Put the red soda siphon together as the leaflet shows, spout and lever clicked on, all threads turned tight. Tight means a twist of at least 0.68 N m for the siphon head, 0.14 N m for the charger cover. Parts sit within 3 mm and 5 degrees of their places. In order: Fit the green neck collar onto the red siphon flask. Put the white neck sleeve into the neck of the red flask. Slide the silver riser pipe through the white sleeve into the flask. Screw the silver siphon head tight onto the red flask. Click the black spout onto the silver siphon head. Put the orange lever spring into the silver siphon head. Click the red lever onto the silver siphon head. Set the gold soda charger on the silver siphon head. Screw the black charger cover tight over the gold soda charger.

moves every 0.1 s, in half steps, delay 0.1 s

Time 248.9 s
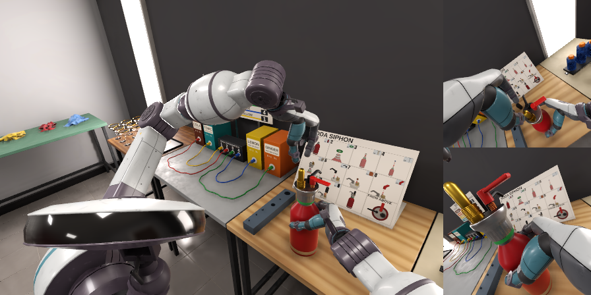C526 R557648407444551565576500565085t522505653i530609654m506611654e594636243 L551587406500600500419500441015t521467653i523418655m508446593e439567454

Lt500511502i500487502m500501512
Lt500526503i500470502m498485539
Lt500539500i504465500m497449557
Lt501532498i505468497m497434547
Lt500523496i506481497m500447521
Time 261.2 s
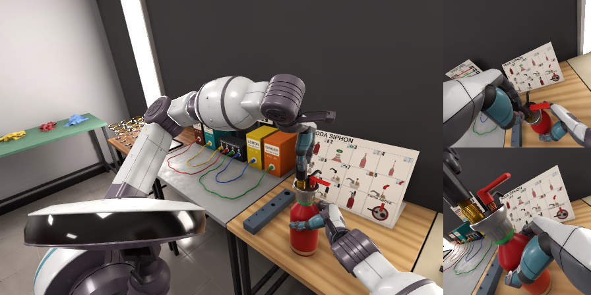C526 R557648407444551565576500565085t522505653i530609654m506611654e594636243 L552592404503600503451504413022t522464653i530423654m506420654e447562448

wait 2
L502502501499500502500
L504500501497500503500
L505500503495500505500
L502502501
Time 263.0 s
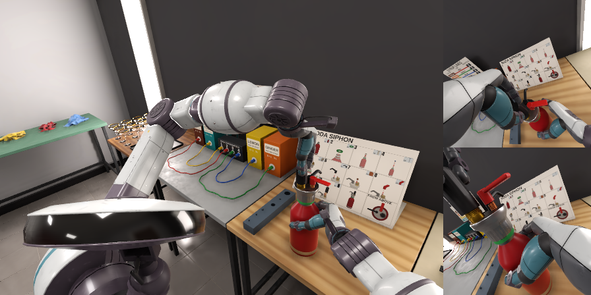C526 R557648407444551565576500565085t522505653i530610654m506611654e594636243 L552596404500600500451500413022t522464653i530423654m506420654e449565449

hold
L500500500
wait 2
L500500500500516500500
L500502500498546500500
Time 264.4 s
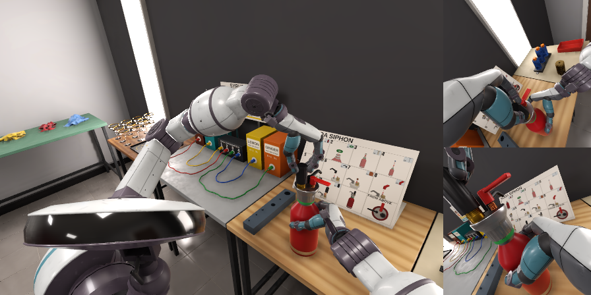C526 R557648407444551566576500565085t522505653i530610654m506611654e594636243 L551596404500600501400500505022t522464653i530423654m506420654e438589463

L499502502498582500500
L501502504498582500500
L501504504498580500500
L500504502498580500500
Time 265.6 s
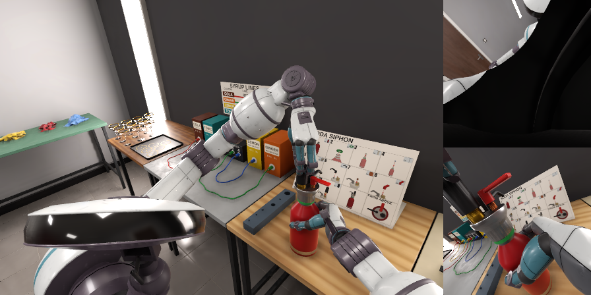C526 R557648407444551565576500565085t522505653i530609654m506611654e594636243 L550596405501600499516500599022t522464653i530423654m506420654e473608452

L504500499502574501500
L500500502502544501500
L499502502500518500500
hold
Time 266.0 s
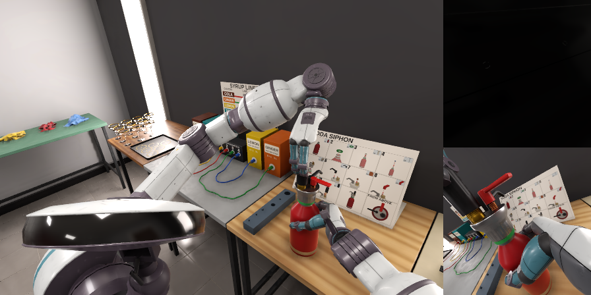C526 R557648407444551565576500565085t521505653i530609654m506611654e594636243 L550596405500600500549500587022t522464653i530423654m506420654e471589448

hold
L500500500500500500500
hold
hold
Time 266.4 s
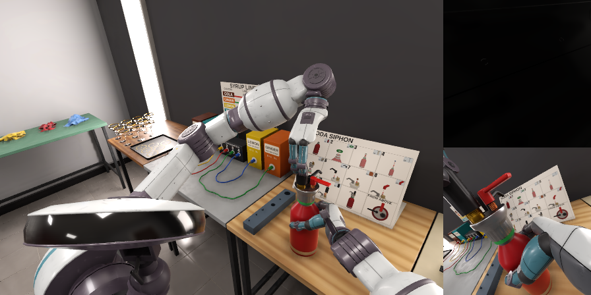C526 R557648407444551565576500565085t522505653i530609654m506611654e594636243 L550596405500600499549501587022t522464653i530423654m506420654e471589449

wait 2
L502502500t499489498i500507498m500504499e496490499
L502502500502498500500t500499500i500501500m500501500e489480499
Lt500501500i500499500m500499500
L502502500502492500500
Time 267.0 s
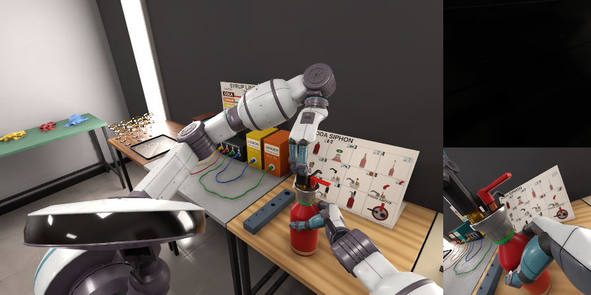C526 R557648407444551565576500565085t522505653i530609654m506611654e594636243 L550596405500600500548500588024t522466653i530422655m506420654e470586448

L504502499500458500500t500500499i500499500m500499500
L502502500500420500500t500501500i500499500m500499500e425490537
L498500500500398500500t500504500i500496500m500495500
L496496499498394499500t500508500i499490500m500492500e387480543
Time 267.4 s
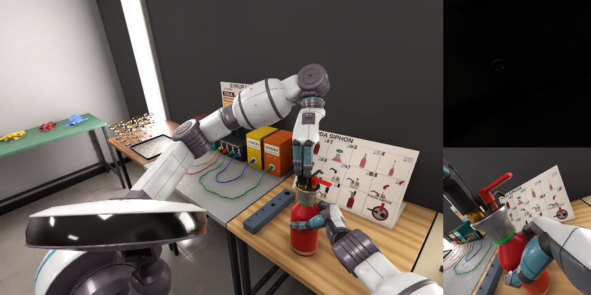C526 R557648407444550565576500565085t522505653i530609654m506611654e594636243 L551597405499600501514499599028t522467653i530420655m506418654e458584454

L499496496497394497500i499489499m500494500
L501498498499394496500t500503500i500493500e386460522
L501500498499394496500i500499500
L501496498499394496500e400438496
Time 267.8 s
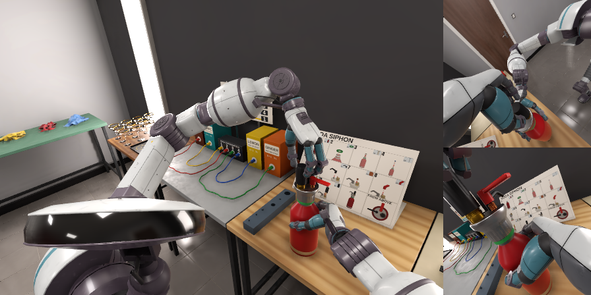C526 R557648407444551565576500565085t521505653i530609654m506611654e594636243 L551597404498600501443498582043t522474653i530409654m506411654e437576459

L501498498497400497500i500502500
L501496498499406496500e431424472
L503500497499410496500
L503498497501410498500
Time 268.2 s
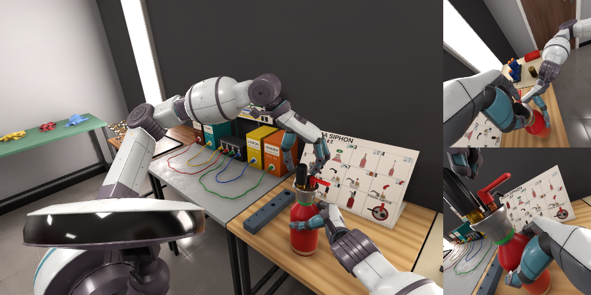C526 R557648407444551565576500565085t521505653i530609654m506611654e594636243 L551597404499600500404499528042t522473653i530411655m506411654e423562454

L504500499501410498500e495442464
L502498500502410500500e522464474
L502500500502408500500e550490485
L504500501502402501500e581510492
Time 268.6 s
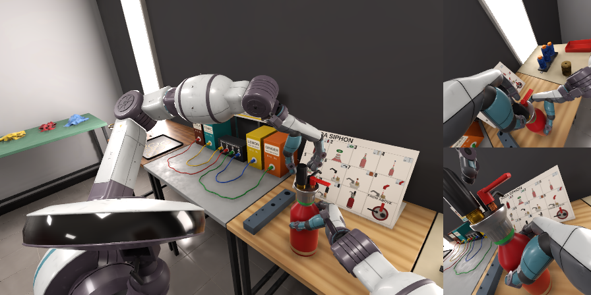C526 R557648407444551565576500565085t521505653i530609654m506611654e594636243 L552597404499600499406499466042t522473653i530411655m506411654e426554449

L504502501502398501500e612532495
L505502503502394501500e620528484
L504502501505400503500
L502498500505436503500
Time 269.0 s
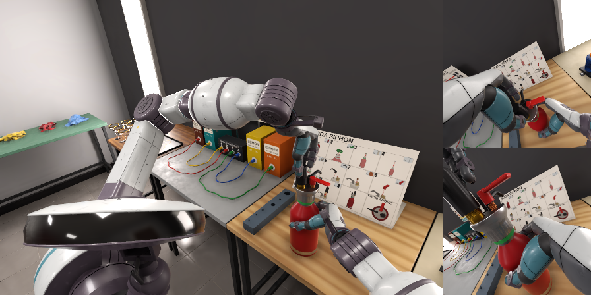C526 R557648407444551565576500565085t521505653i530609654m506611654e594636243 L552597405501600498452499413042t522473653i530411655m506411654e447559446

L500498498505474503500
hold
L499500502
hold
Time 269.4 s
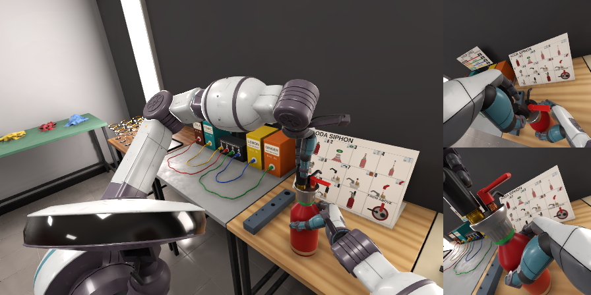C526 R557648407444551565576500565085t521505653i530609654m506611654e594636243 L552597405500600500470500405042t522473653i530411655m506411654e450557443

Lt499497500i500503500m500503500
Lt499495500i500505500m500505500
Lm500505500
Lt500496500i500505500m500505500
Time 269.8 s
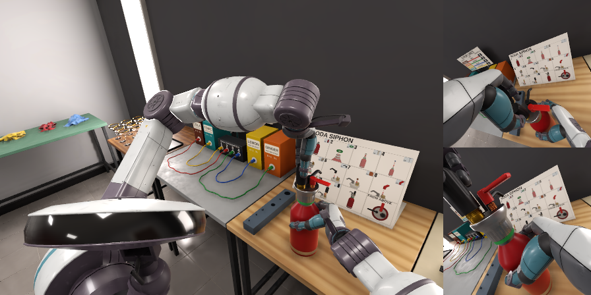C526 R557648407444551565576500565085t521505653i530609654m506611654e594636243 L552597405500600500469500405035t521470653i530415655m506415654e450557443

Lt500496500i500505500m500505500
Lt500496500i500505500m500505500
Lt500501500i500505500m500505500
Li500505500m499500500
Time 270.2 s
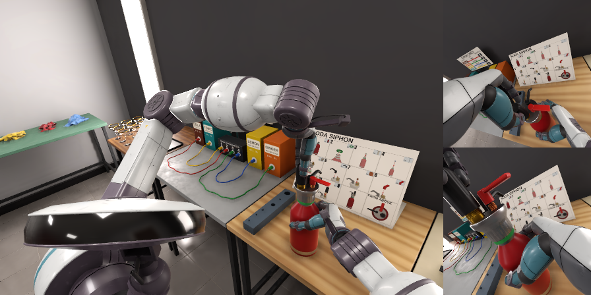C526 R557648407444551565576500565085t521505653i530609654m506611654e594636243 L552597405500600500469500405027t521467653i530421655m506420655e450557443

Li500502500
Lt501490498i500503499m500503499
Lt501484496i500508497m501506498
Lt501489498i500506498m501504499
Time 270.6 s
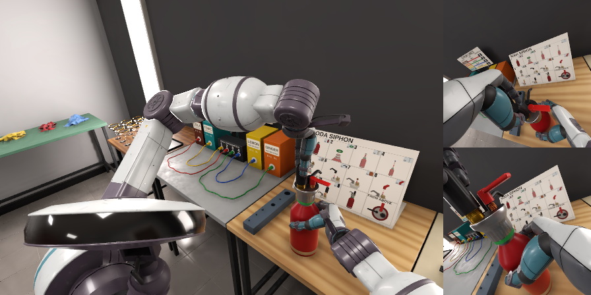C526 R557648407444551565576500565085t521505653i530609654m506611654e594636243 L552597405500600500469500405024t521466653i530423654m506421655e450557443

L500500498500518500500t501488498i500507498m500505499
L501500498500550500500t501487497i500508497m500505498
L500500498498576499500t501486497m500506498e448544548
L498500499498584499500t500484496i499509497m501507497
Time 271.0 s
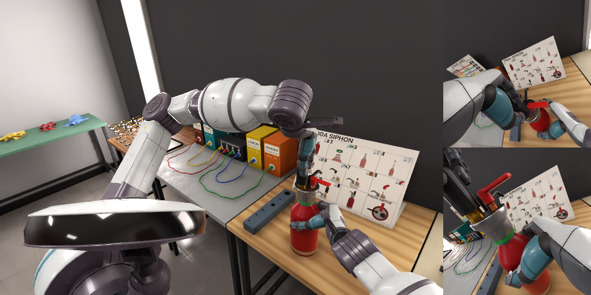C526 R557648407444551566576500565085t522505653i530609654m506611654e594636243 L553597404499600501443500418023t522466653i530424654m505421655e445561448

L498500499498586499500t500482495i499510497
L499500496500588498500t500480494i499511496m501508497e452566549
L497500497498588499500
L496498499497586497500e467568539
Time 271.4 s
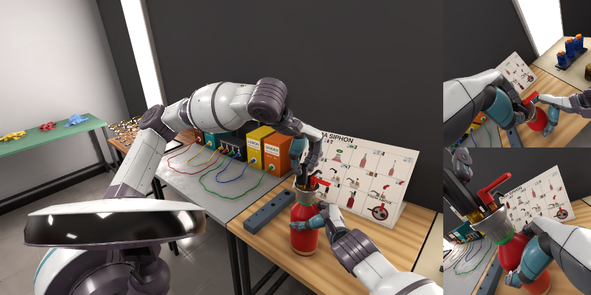C526 R557648407444551565576500565085t521505653i530609654m506611654e594636243 L552597403499600501406500465022t522465653i530424654m506421655e436573458

L496500501496586499500
L498500499498588499500
L498498499498588499500e513564519
L498500499498586499500
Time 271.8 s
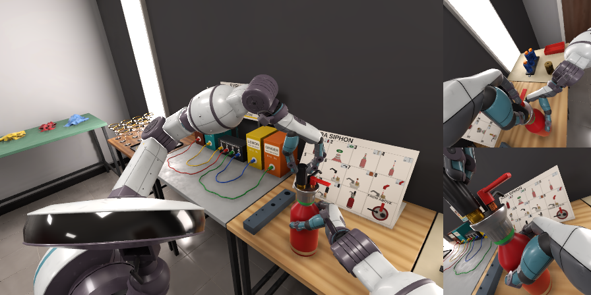C526 R557648407444551566576500565085t521505653i530609654m506611654e594636243 L551597403500600501403500525022t522465653i530424654m506421655e436586463

L496500501496586501500
L496500501496588501500e555548499
L498500500498588500500
L498500499498588500500
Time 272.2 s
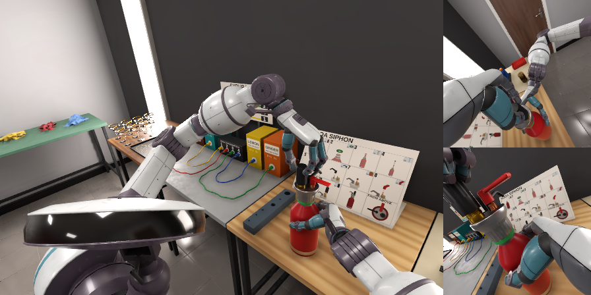C526 R557648407444551565576500565085t521505653i530609654m506611654e594636243 L550597403501600501434500575022t522465653i530424654m506421655e445596463

Re500504500 L498500500499588502500e581526478
L498500500500588502500
L498500500500586502500
L500500500500586502500e585504460
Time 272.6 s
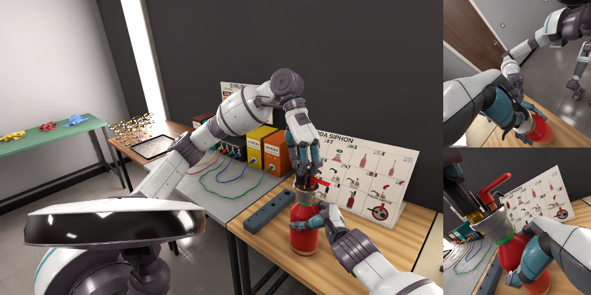C526 R557648407444551565576500565085t521505653i530609654m506611654e594636243 L549597404501600500489500599022t522465653i530424654m506421655e461601458

L500500502500582502500e571488462
L500500500500570502500e549466465
L500500500502560501500e519430470
L500500500502548501500e500408473
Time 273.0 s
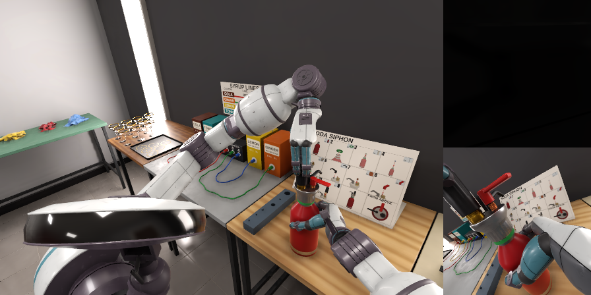C526 R557648407444551566576500565085t521504653i530609654m506611654e593636243 L550597404501600499538500592022t522465653i530424654m506421655e470595451

hold
L500500500500508502500
Lt499482495i500509497
hold
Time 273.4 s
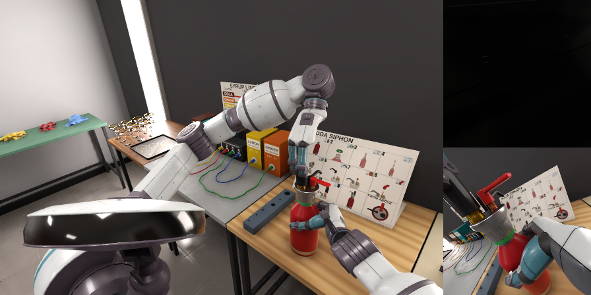C526 R557648407444551566576500565085t521504653i530609654m506611654e594636243 L549597404500600500549500587022t522465653i530424654m506421655e470588449

Lt499483496i500509498m500507497
Lt499493498i500504499m500503499
Lt500501500i499500500m501500500
Li499499500m500499500
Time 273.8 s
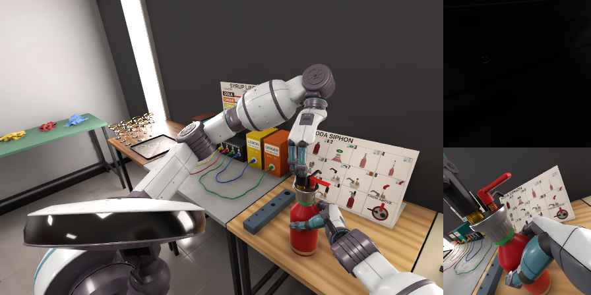C526 R557648407444551566576500565085t521504653i530609654m506611654e594636243 L549597404500600500548500587024t522467653i530424654m506421655e470588449

Rt502531498i498482500 L500500500500496500500i500499500
L500500498500472500500t500499500i500498500m500498500e472490513
L501500496500440500500t500501500i500497500m500497500
L500500498500420500500t500505500i500491500m500493500e420488536
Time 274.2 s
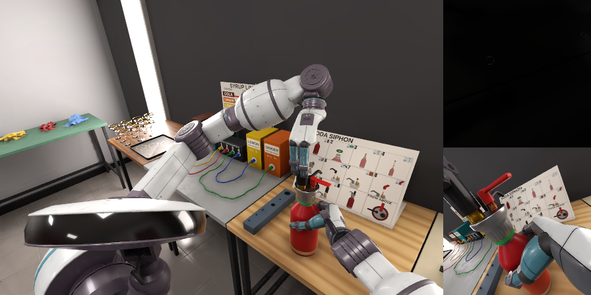C526 R557648407444550566576500565085t521504653i529609655m506611654e594636243 L550597404500600501531499595028t522469653i530422654m506419655e465586452

L500498498498414500500t500506500i500491501m500493500
L501498498498412499500t500506500i500492501e407482534
L503498497500412498500t500502500i500496500
L501498498500412498500t500499500e404468520
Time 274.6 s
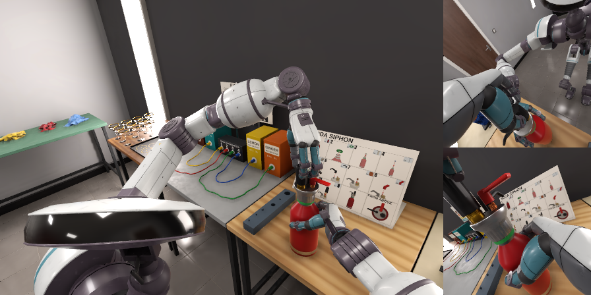C526 R557648407444551566576500565085t521505653i529609655m506611654e594636243 L550597403499600501471498596043t521475653i530412655m506412655e448582458

L501498498499414496500
L504498499499414496500t500498500e423484513
L504498499499414496500e440488509
L504500499498414499500e461504510
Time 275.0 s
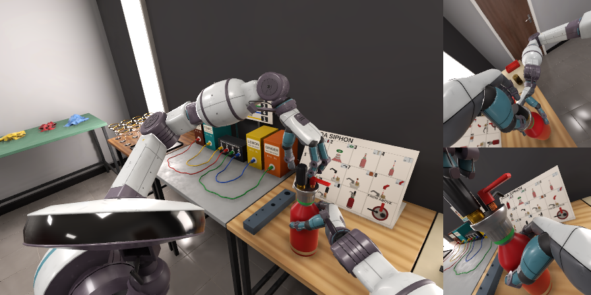C526 R557648407444551566576500565085t522505653i529609655m506611654e594636243 L551597403499600501422498562041t522473653i530412654m506412655e434578460

L504498499500414498500e477508508
L504500499500414498500e493506504
L504500501501412498500e503494497
L504500501501412498500e520488491
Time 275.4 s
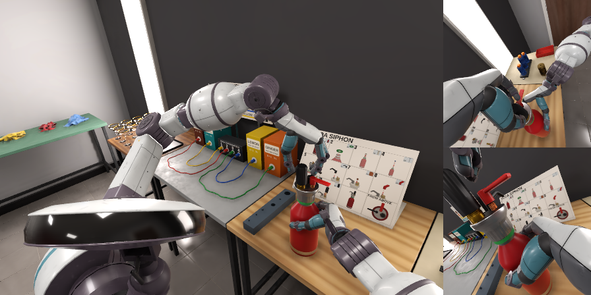C526 R557648407444551566576500565085t521505653i529610655m506611654e594636243 L551597403499600499400499507041t522473653i530412654m506412655e432578461

L504500501502414500500e533482485
L505500503502414500500e551484481
L505498503502414501500
L505500503502412501500
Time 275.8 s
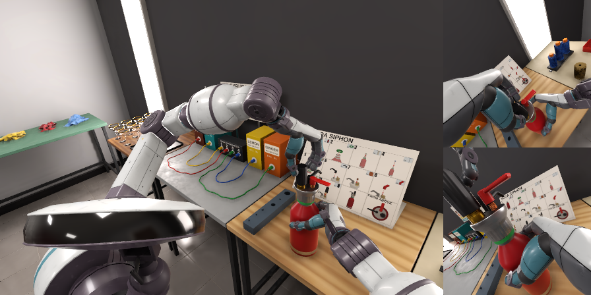C526 R557648407444551566576500565085t522505653i529610655m506611654e594636243 L552597404500600498414499449041t522473653i530412654m506412655e440575457

L503498503502412501500
L503500503504412501500e552434446
L501498504505416503500
L500498502505440503500e539456457
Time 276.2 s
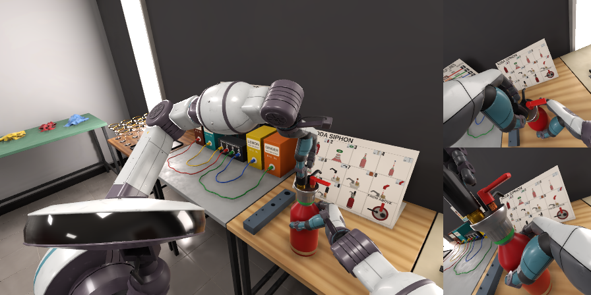C526 R557648407444551566576500565085t521505653i529610655m506611654e594636243 L552597404501600499458499409041t522473653i530412654m506412655e450563448

L500498500502472501500
hold
hold
hold
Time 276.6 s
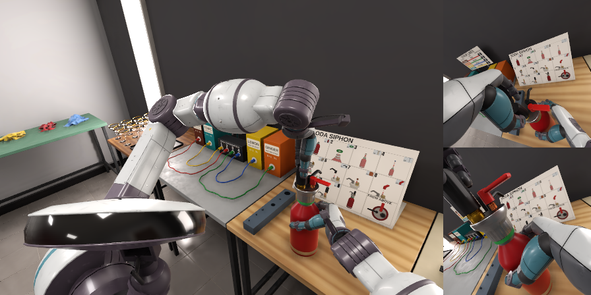C526 R557648407444551566576499565085t522505653i529610655m506611654e594636243 L552597405500600500470500405041t522473653i530412654m506412655e452561445

Lt500497500i500502501m500503500
Lt500495500i500504501m500506500
Lt500495500i500505500
Lt500495500i500507500m500506500
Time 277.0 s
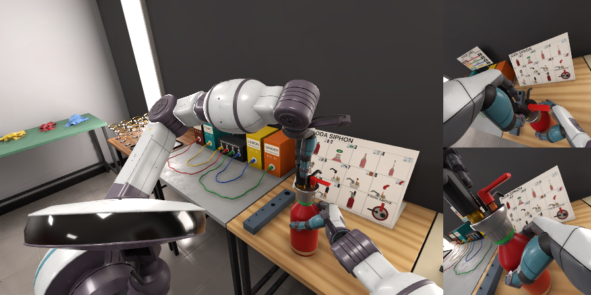C526 R557648407444551566576499565085t522505653i529610655m506611654e594636243 L552597404500600500470500405033t522469653i530415655m506417655e452561445

Lt500496500i500507500m500506500
Lt499500500i500506500m500506500
Li500507500m500501500
Li500507499m500500499
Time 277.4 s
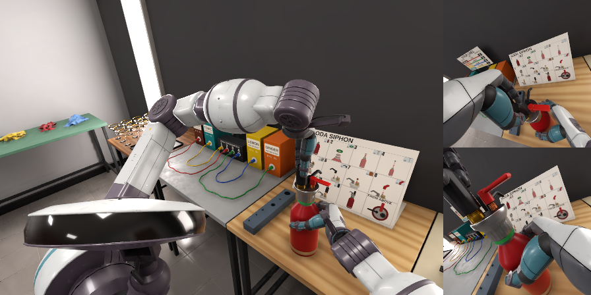C526 R557648407444551566576499565085t522505653i529609655m506611654e594636243 L552597405500600500470500405027t521468654i530422655m506421655e452561445

Lt500492498i500504498m500504498
Lt501484497i500507497m500507498
Lt502480495i499510496m500508498
L500500500t501484496i499509497m501506498
L500500500500516500500
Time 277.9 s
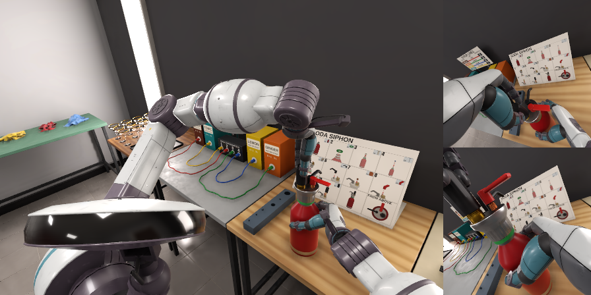C526 R557648407444551566576499565085t522505653i529610655m506611654e594636243 L552597404500600500470500405023t522466653i530423655m505421655e452561445

L500500500500554500500e463526532
L498500499500588500500i500510497
L496500501498602499500t501483496i500511497m500507498e431564561
L496500501498606499500t501481495i500512496m500508497
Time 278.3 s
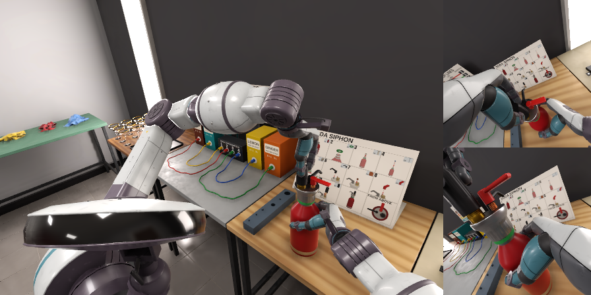C526 R557648407444551566576500565085t522505653i529610655m506611654e594636243 L552597404499600501427500432023t522466653i530424655m506421655e443569453

L498500499498606499500t501479494i500513496e445580553
L498500500497606497500
Rt500531498i500481499m501489500 L499500502497604497500e480578534
L497500503496602499500
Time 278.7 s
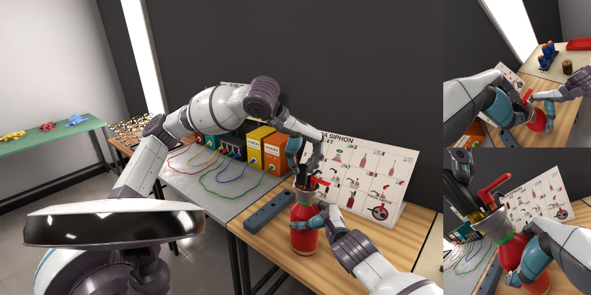C526 R557648407444551566576500565085t522505653i529610655m506611654e594636243 L552597404500600502400500498023t522466653i531424655m505422655e436584462

L497500503496602499500
L499500502496602499500
L501500504498604500500e559556498
L500500502498604500500
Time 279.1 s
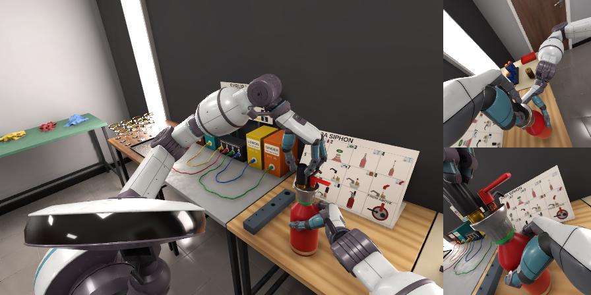C526 R557648407444551566576500565085t522505653i530610655m506611655e594636243 L551597404501600501423500564022t522466653i531424655m505422655e444597464

L500500502499606502500
Re500504498 L500502502499606502500e601524466
L500502502500608502500
Re500500500 L500502502500602502500e589488453
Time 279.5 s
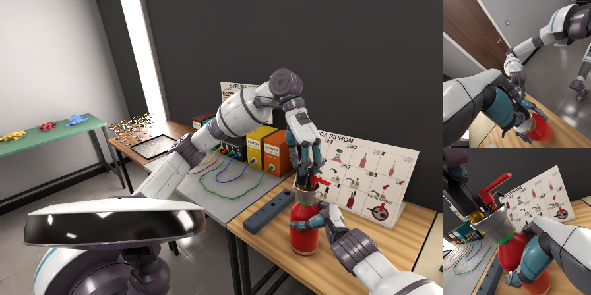C526 R557648407444551565576500565085t522505653i530610655m506611655e594636243 L550597404501600500487500599022t522465653i531424655m505422655e462603458

Re500498500 L502502501500586502500e568470458
Re500498500 L502500501502566501500e543456467
L500502502502558501500e521428470
L500502500502548501500e500406473
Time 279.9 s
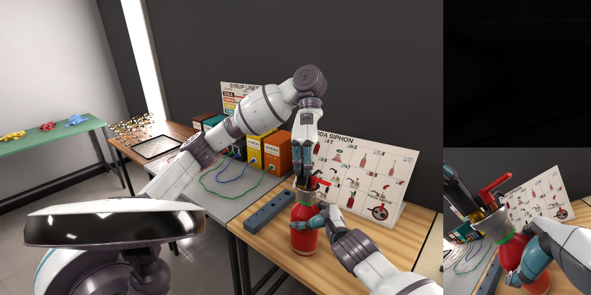C526 R557648407444551565576500565085t522505653i530610655m506611655e594636243 L551597405501600499538500593022t522465653i531424655m505422655e471595451

L500500500502528501500e493428481
hold
L501502504500502502500t500483495i499511496m501507497
Lt500484496
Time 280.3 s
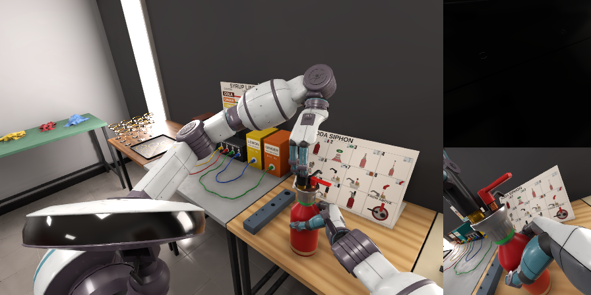C526 R557648407444551565576500565085t521505653i530610655m506611655e594636243 L550597405500600500549500587022t522465653i531424655m506422655e470586448

hold
Lt500493499i499505499m500503499
L502500500t501500500i500500501m499500500
L502500500500498500500t500501500i500499500
